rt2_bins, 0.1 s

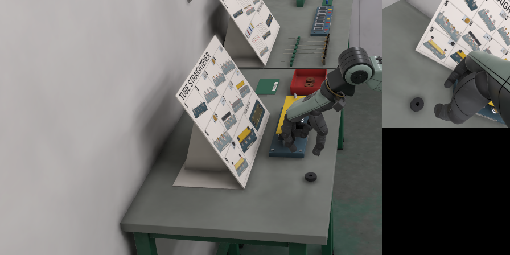R 438 190 923, 0 -1 -100, 100 -4 1, 25, tips 20 25 148, 20 87 150, 8 52 89, -13 49 79. Base. Camera 35 1573 1749, 41 -79 -46, -91 -41 -11

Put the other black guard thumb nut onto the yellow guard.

0 124 133 124 128 129 139 199 128 128 128 128 128 128 128 128 128 128 128 128 128 128 128
